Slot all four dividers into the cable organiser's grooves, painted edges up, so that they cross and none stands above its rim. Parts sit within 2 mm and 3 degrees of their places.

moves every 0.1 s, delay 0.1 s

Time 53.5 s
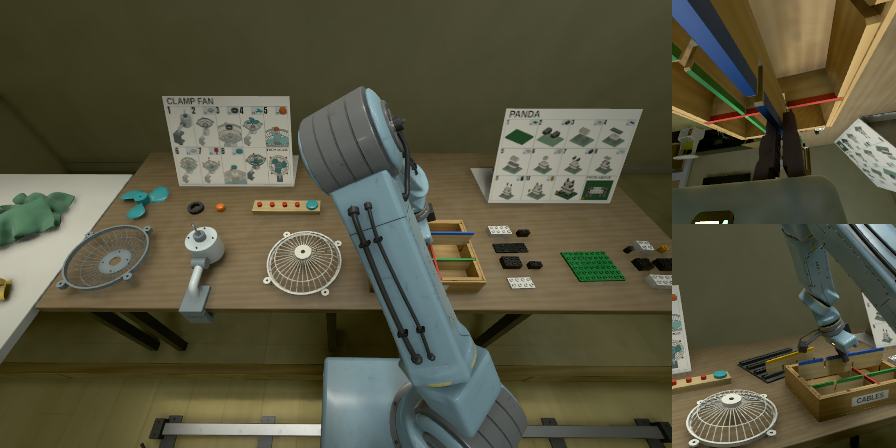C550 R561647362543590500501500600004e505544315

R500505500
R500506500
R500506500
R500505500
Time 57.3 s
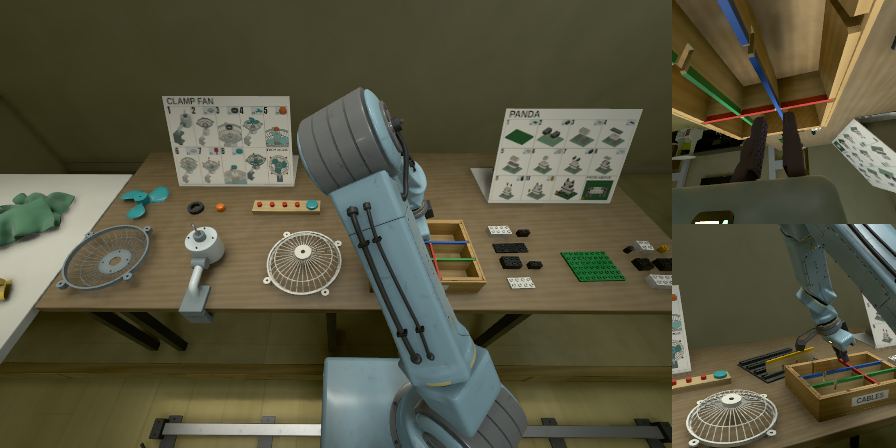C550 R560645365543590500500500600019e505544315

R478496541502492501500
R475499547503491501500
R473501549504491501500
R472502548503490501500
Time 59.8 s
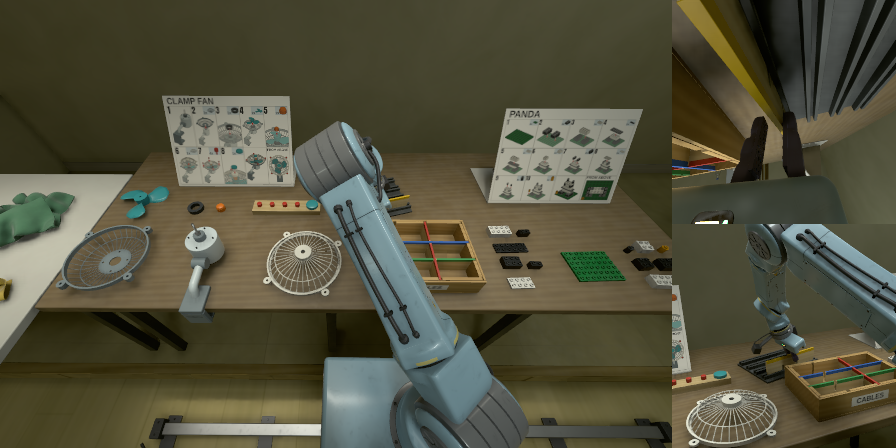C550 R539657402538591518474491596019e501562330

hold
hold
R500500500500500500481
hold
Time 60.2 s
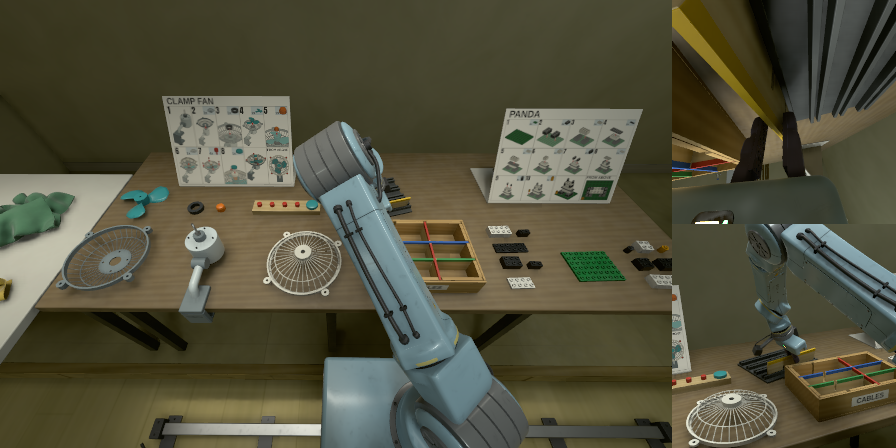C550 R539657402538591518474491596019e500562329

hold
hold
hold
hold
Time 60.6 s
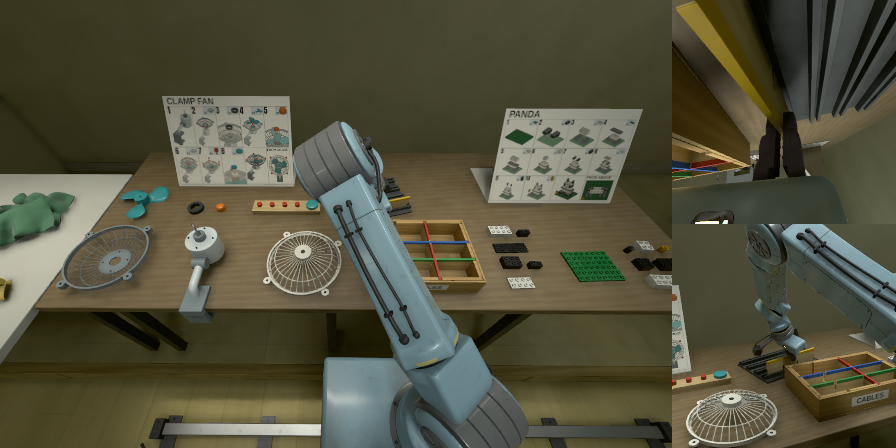C550 R539657402538591518474491596004e500562329

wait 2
R500496500
R500490500
R500480500
R500471500
R500467499500499500500
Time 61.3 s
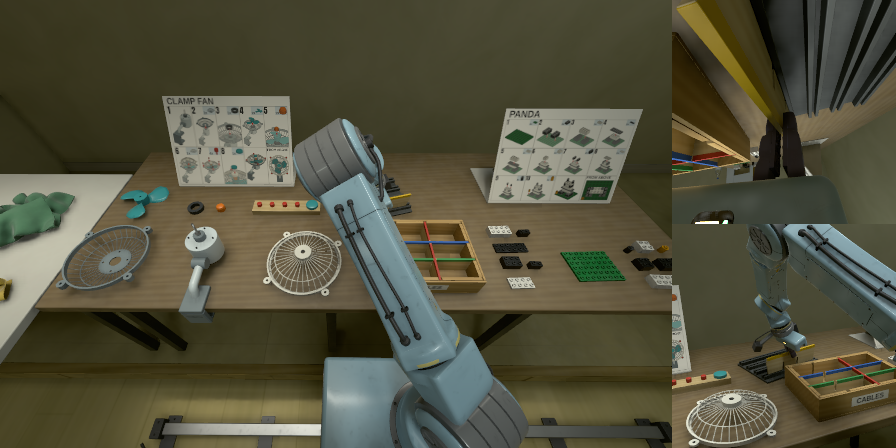C550 R539653401538591518474491596004e501559328

R501467498500498500500
R502475492500494500500
R503483485499488500500
R504491477499480499500
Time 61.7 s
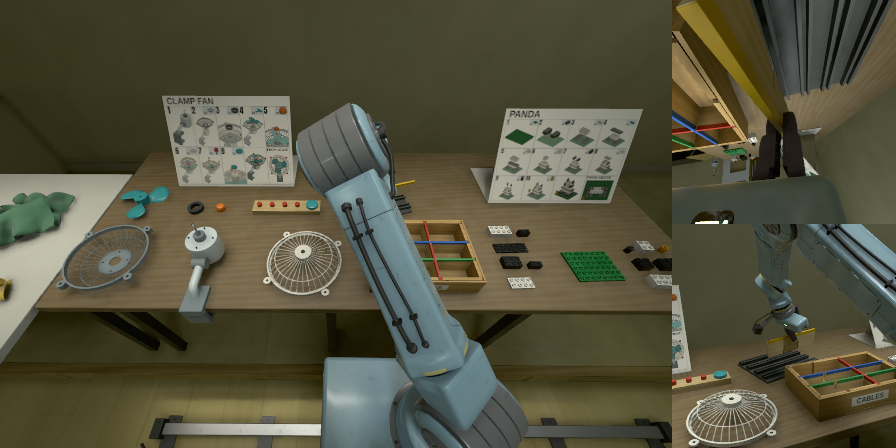C550 R539640400536591520469491595004e504551322

R504497470499474498500
R505499465499471498500
R505500463498469499500
R506500463498469499500
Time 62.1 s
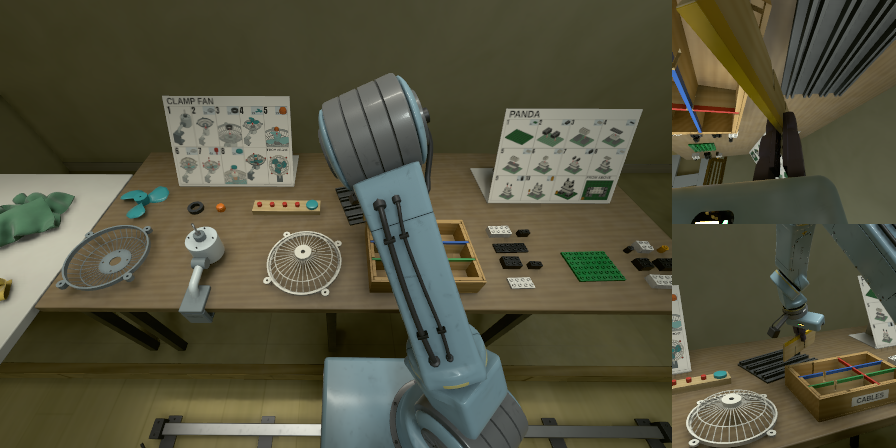C550 R541637388529591531437494578004e512538311

R506500462499468498500
R505500463499469497500
R504502464499470498500
R504505467499473498500
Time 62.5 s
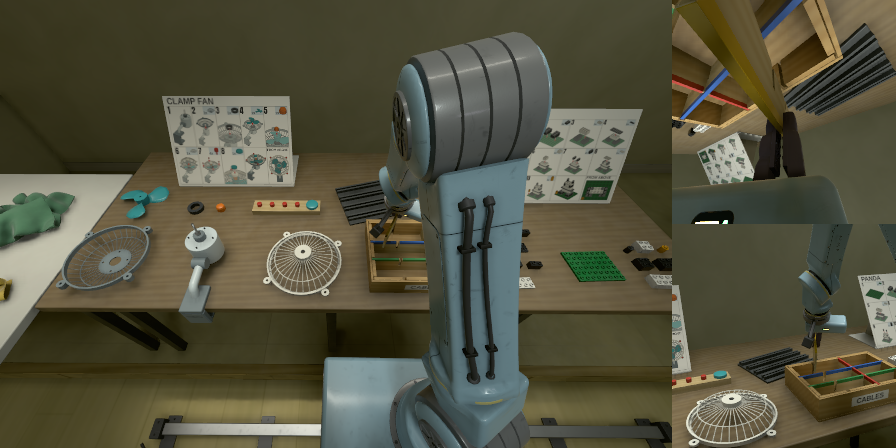C550 R543638371514591539408497540004e528527301

R505508471500477498500
R503509479500483499500
R502506487500490500500
R500504494500495500500
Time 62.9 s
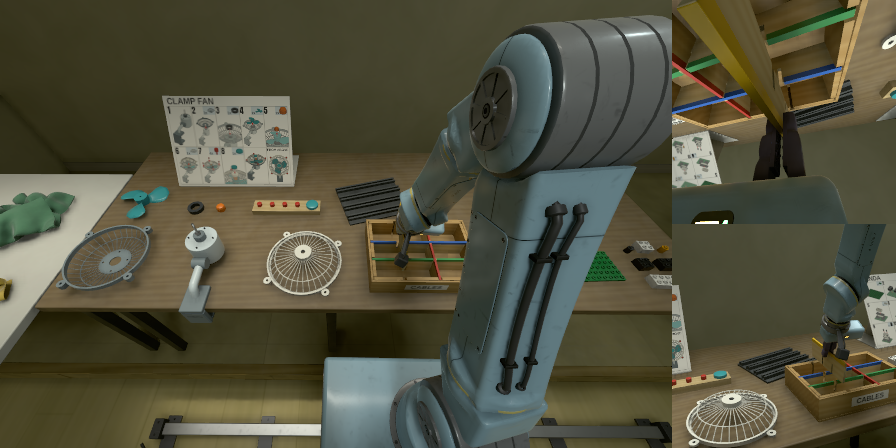C550 R545640359502591541400500506004e542523297

hold
hold
hold
R500501500499500500500
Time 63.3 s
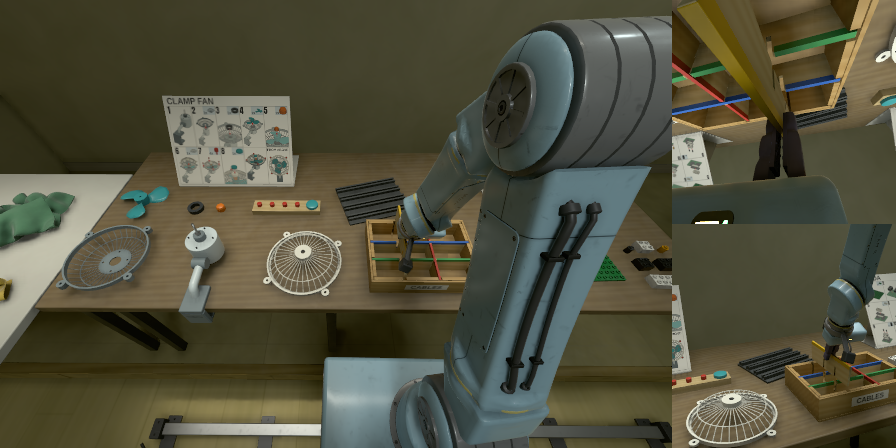C550 R545641357500591542400500501004e544523297

R500503500
R499505499499500500500
R499506499
R500505500
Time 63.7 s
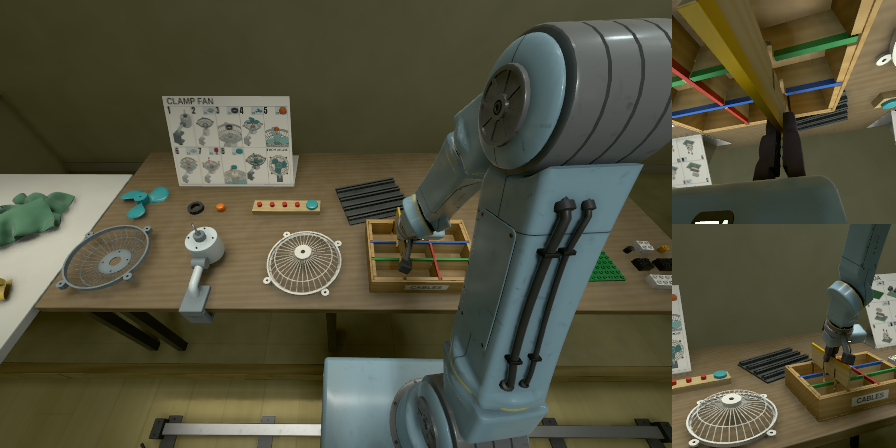C550 R544643357500592540400500501004e544524298

R500505500
R500505500
R500506500
R500506500
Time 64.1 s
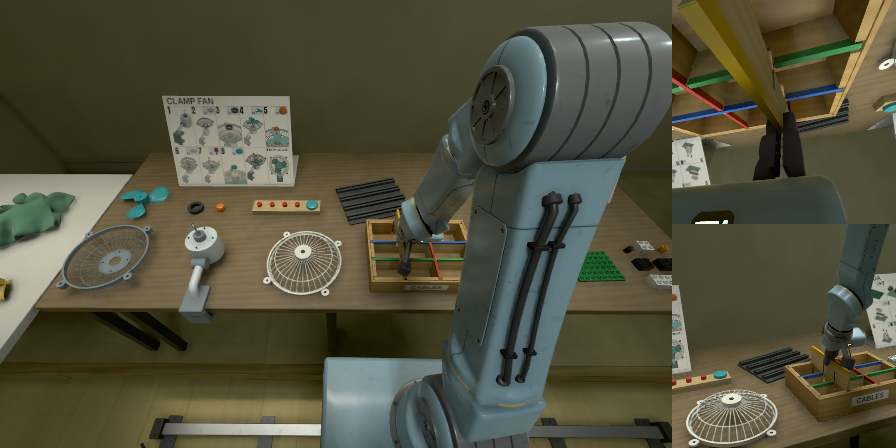C550 R545645357500592540400500501004e543525300

R500505500
R500505500
R500505500
R500505500
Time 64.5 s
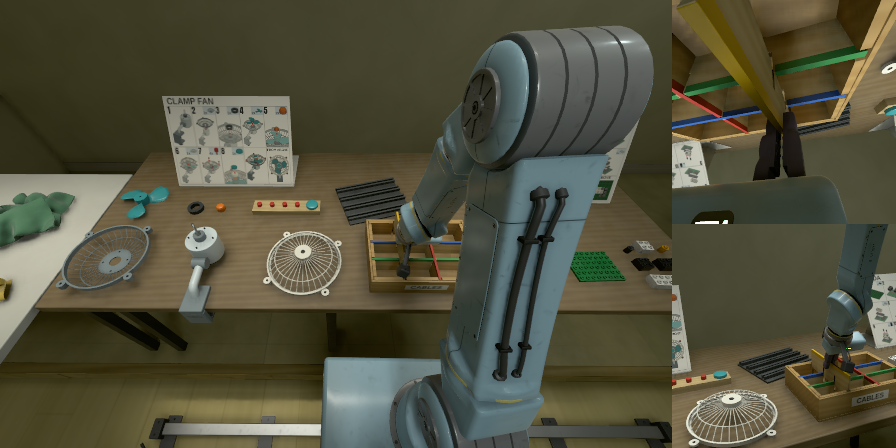C550 R544648357500592540400500501004e542526303

R500505500
R500506500
R500506500
R500505500
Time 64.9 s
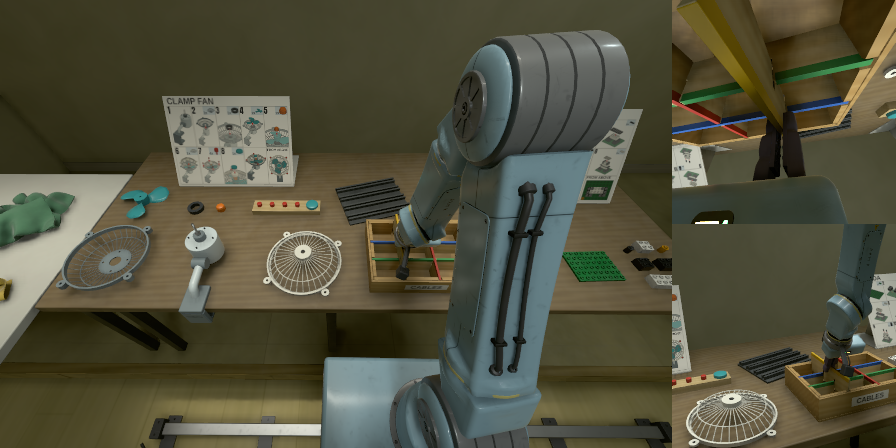C550 R544650357500592540400500501004e541527305

R500505500
R500505500
R500505500
R500506500
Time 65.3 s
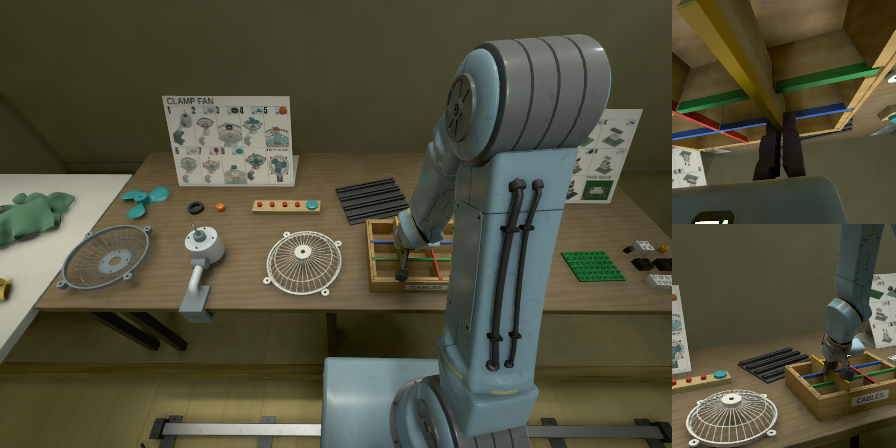C550 R544652357500592540400500501004e541529308

R500506500
R500505500
R500505500
R500506500
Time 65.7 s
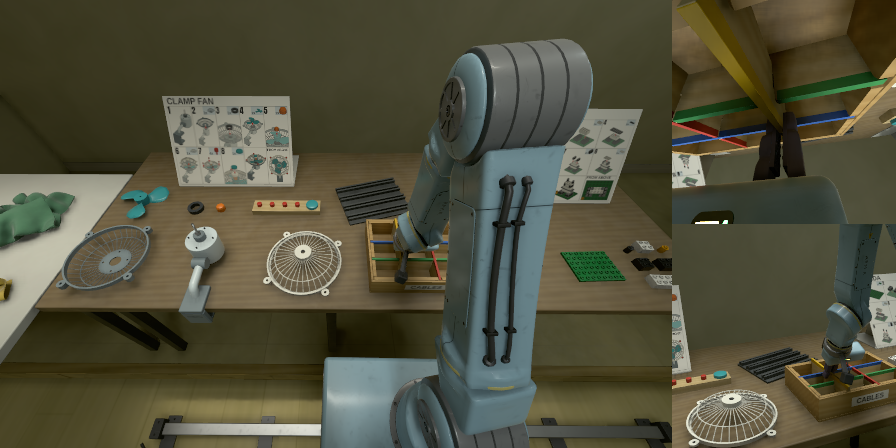C550 R544655357500591540400500501004e540530310

R500506500
R500505500
R500504500
R500504500
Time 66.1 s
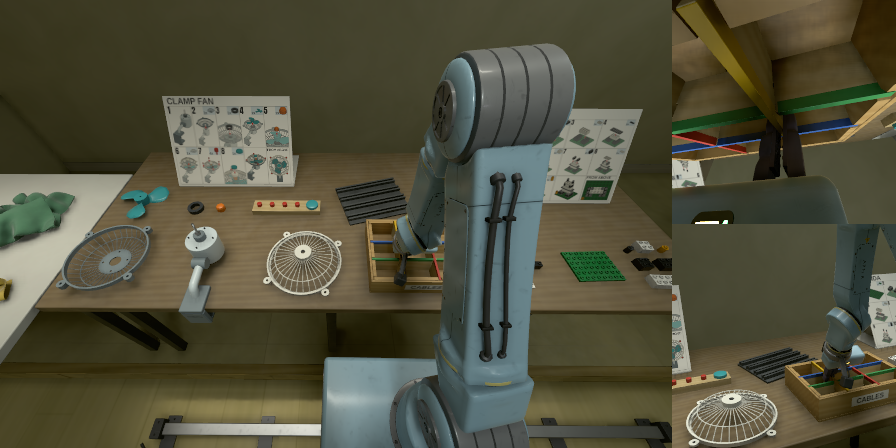C550 R544657357500592540400500501004e539532313

R500503500
R500502500
hold
hold
R500500500
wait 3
R500500500500500500513
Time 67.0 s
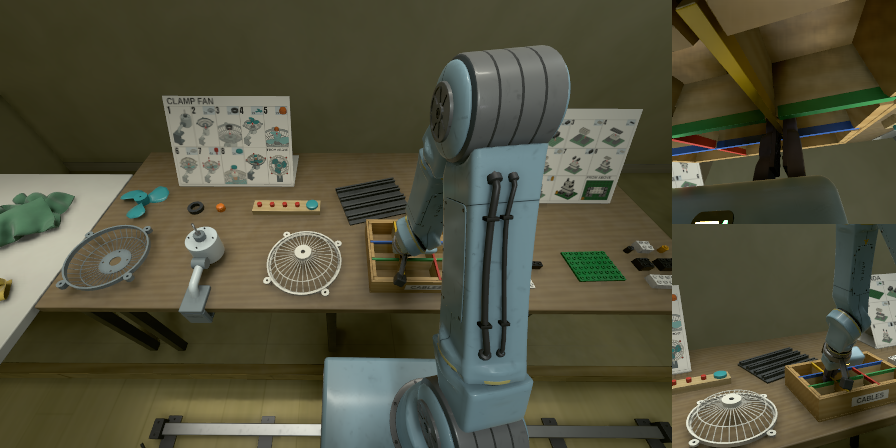C550 R544658357500592540400500501004e539532314

hold
hold
hold
hold
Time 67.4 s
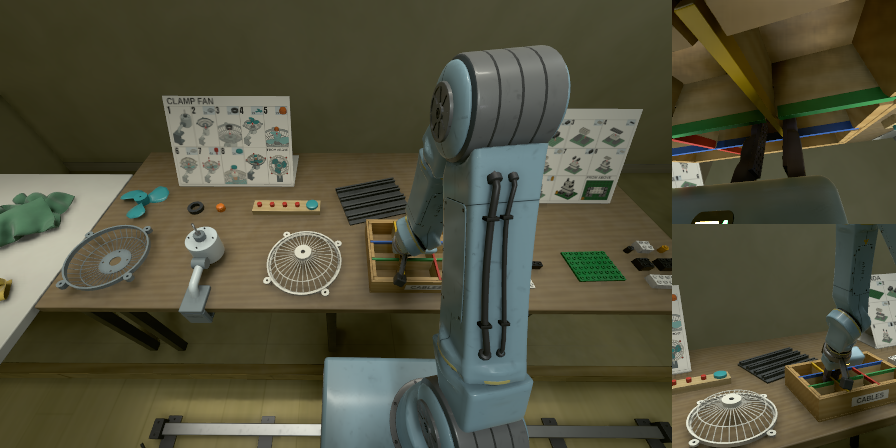C550 R544658357500592540400500501019e539532314

hold
R499499500
R498495500
R498484500
R499470500
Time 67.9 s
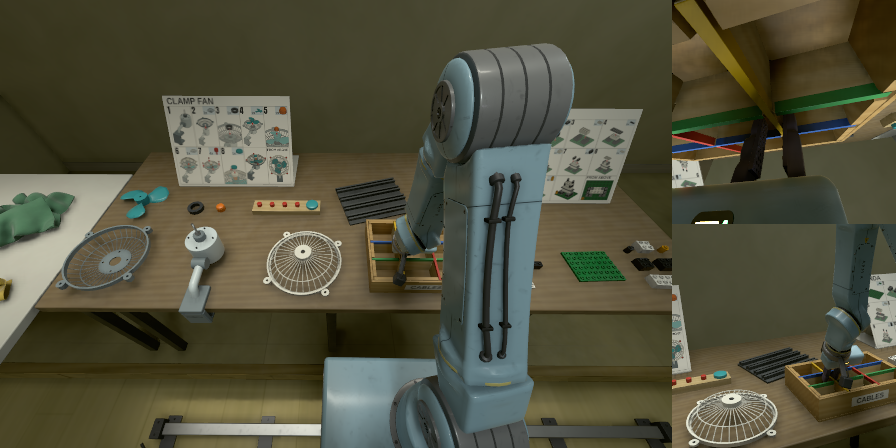C550 R544656357500592540400500501019e539532313

R500455500
R500446500
R500447500
R500455499
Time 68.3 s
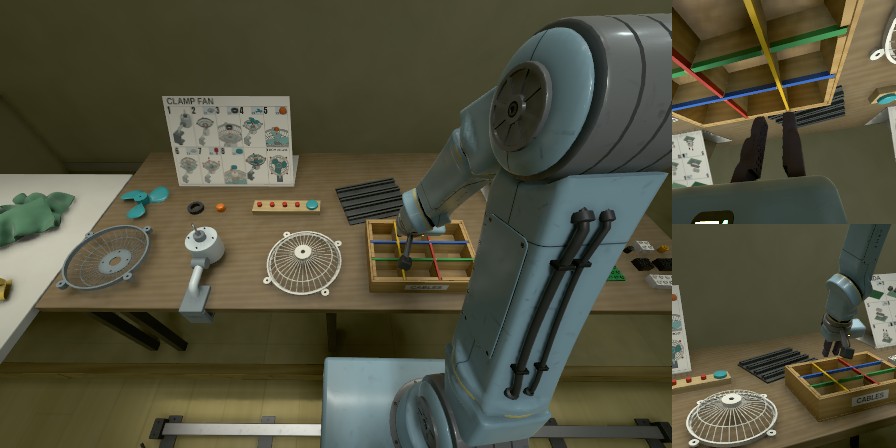C550 R544636357500591540400500501019e544522294

R500467500
R500480500
R499492501
hold
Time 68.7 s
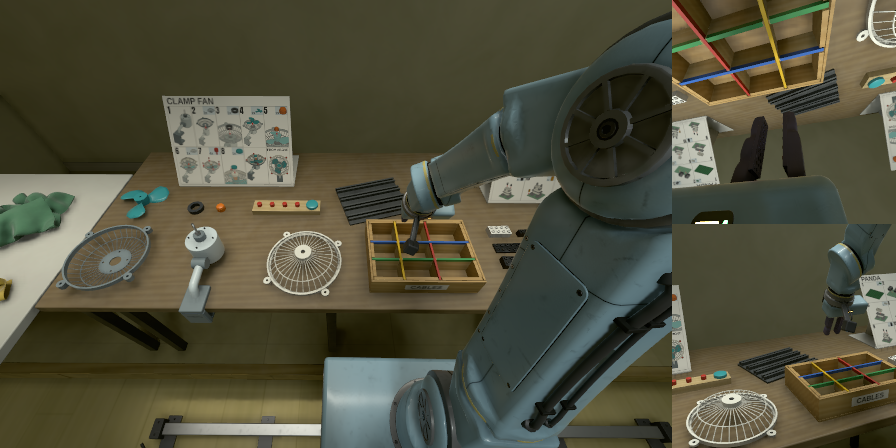C550 R544624357500592540400500501019e547518280

R500500500
hold
R500500500
hold
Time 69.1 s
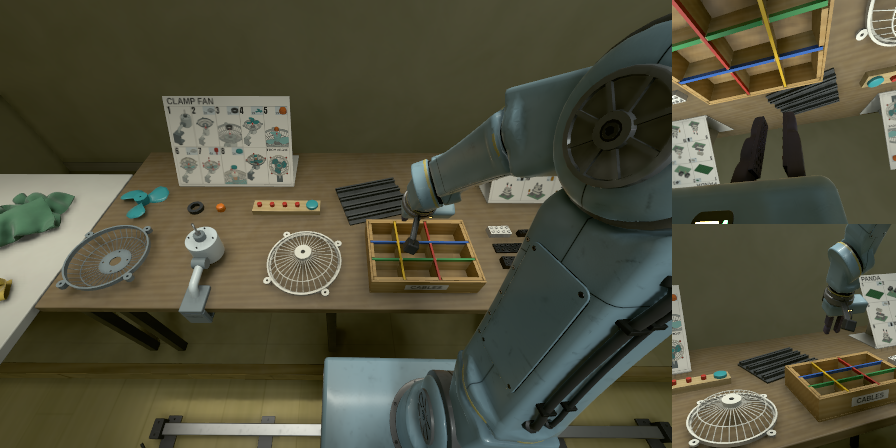C550 R544623357500592540400500501019e547518279

hold
hold
hold
hold
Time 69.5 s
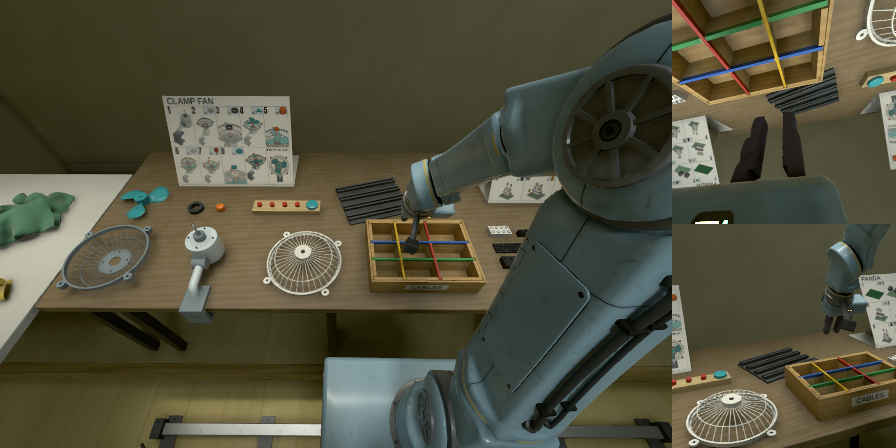C550 R544623357500592540400500501019e547518280

hold
hold
hold
hold
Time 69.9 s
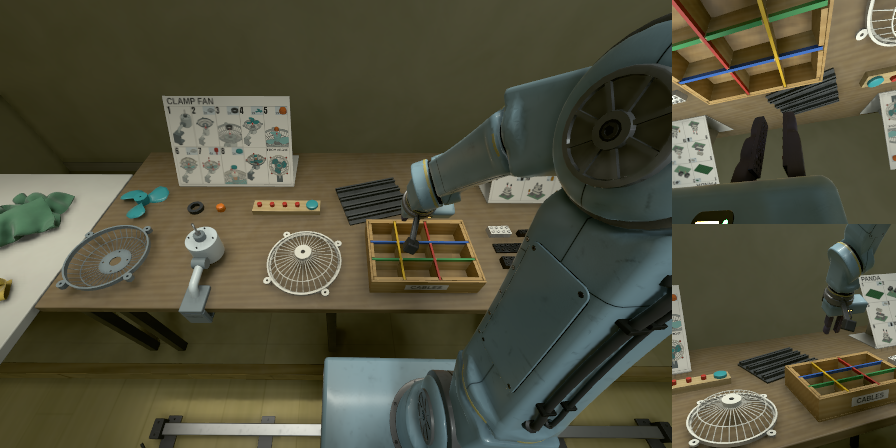C550 R544623357500592540400500501019e547518280

done
